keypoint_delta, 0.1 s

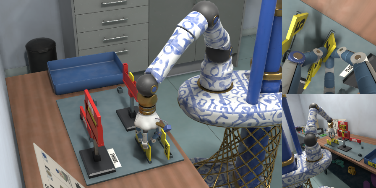R 18 951 1151, 0 100 -1, -94 0 -34, 4, tips 0 -11 146, 7 6 146, -8 6 146. Base. Camera 1833, 0 54 84, 100 0 0

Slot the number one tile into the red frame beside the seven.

R499466503496501498505501501t500506497i499495498m502495498
